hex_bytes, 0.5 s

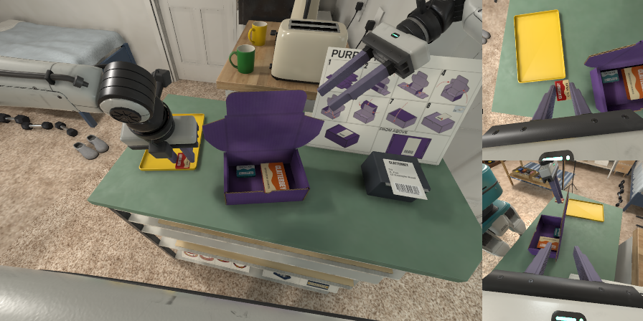R 210 270 404, -70 71 -12, -11 5 99, 55. L -151 390 315, -2 94 34, 100 0 5, 35. Base. Head 8 52. Camera 503, 0 79 62, 100 0 0

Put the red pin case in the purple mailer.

80080080080080080091A6CAD4D7D780D7F47CBCE0800800800800800
